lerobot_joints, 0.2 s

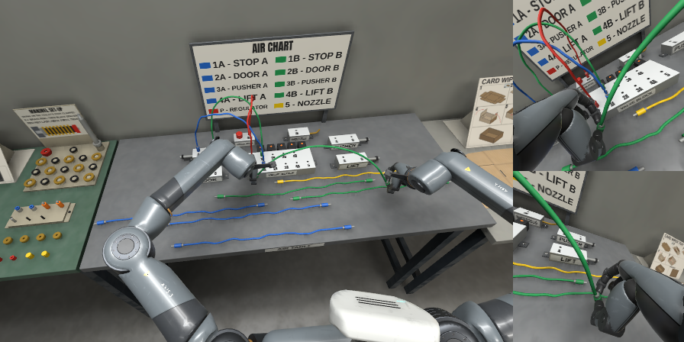R joints 112 103 -109 109 -98 57 -118, 554 -334 89, 8 15 -99, 89 -46 0, 1, tips 17 34 107, 25 58 109, 6 45 63, -14 43 56. L joints 94 68 -81 90 -95 61 -126, 632 122 92, -3 -17 -98, -100 -8 4, 1, tips 16 -33 108, 25 -56 110, 6 -45 63, -14 -43 55. Torso joints 516. Base. Camera 33 140 854, 64 -3 -77, -8 -100 -3
{"right_j1.pos": 112.2, "right_j2.pos": 103.4, "right_j3.pos": -108.7, "right_j4.pos": 109.4, "right_j5.pos": -98.2, "right_j6.pos": 57.0, "right_j7.pos": -117.9, "right_grip.pos": 1, "right_thumb_x.pos": 16.9, "right_thumb_y.pos": 33.7, "right_thumb_z.pos": 107.2, "right_index_x.pos": 24.9, "right_index_y.pos": 57.5, "right_index_z.pos": 109.0, "right_middle_x.pos": 5.6, "right_middle_y.pos": 45.0, "right_middle_z.pos": 63.4, "right_ring_x.pos": -13.6, "right_ring_y.pos": 42.9, "right_ring_z.pos": 56.4, "left_j1.pos": 93.7, "left_j2.pos": 68.4, "left_j3.pos": -81.5, "left_j4.pos": 90.3, "left_j5.pos": -95.1, "left_j6.pos": 60.7, "left_j7.pos": -125.7, "left_grip.pos": 1, "left_thumb_x.pos": 15.6, "left_thumb_y.pos": -33.1, "left_thumb_z.pos": 108.2, "left_index_x.pos": 24.7, "left_index_y.pos": -56.0, "left_index_z.pos": 109.6, "left_middle_x.pos": 5.6, "left_middle_y.pos": -45.1, "left_middle_z.pos": 62.8, "left_ring_x.pos": -13.6, "left_ring_y.pos": -43.0, "left_ring_z.pos": 55.4, "t1.pos": 515.8, "forward.pos": 0.0, "left.pos": 0.0, "turn_left.pos": 0.0}

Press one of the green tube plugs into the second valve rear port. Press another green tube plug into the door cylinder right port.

{"right_j1.pos": 115.8, "right_j2.pos": 96.3, "right_j3.pos": -111.4, "right_j4.pos": 110.7, "right_j5.pos": -99.9, "right_j6.pos": 54.4, "right_j7.pos": -103.2, "right_grip.pos": 0, "right_thumb_x.pos": 20.4, "right_thumb_y.pos": 47.7, "right_thumb_z.pos": 100.2, "right_index_x.pos": 23.9, "right_index_y.pos": 43.5, "right_index_z.pos": 98.9, "right_middle_x.pos": 5.6, "right_middle_y.pos": 44.9, "right_middle_z.pos": 63.5, "right_ring_x.pos": -13.6, "right_ring_y.pos": 42.9, "right_ring_z.pos": 56.5, "left_j1.pos": 91.0, "left_j2.pos": 75.7, "left_j3.pos": -80.8, "left_j4.pos": 94.4, "left_j5.pos": -95.5, "left_j6.pos": 56.1, "left_j7.pos": -118.9, "left_grip.pos": 0, "left_thumb_x.pos": 18.5, "left_thumb_y.pos": -45.2, "left_thumb_z.pos": 102.2, "left_index_x.pos": 23.7, "left_index_y.pos": -45.0, "left_index_z.pos": 102.5, "left_middle_x.pos": 5.6, "left_middle_y.pos": -45.2, "left_middle_z.pos": 62.7, "left_ring_x.pos": -13.5, "left_ring_y.pos": -42.8, "left_ring_z.pos": 56.2, "t1.pos": 517.1, "forward.pos": 0.0, "left.pos": 0.0, "turn_left.pos": 0.0}
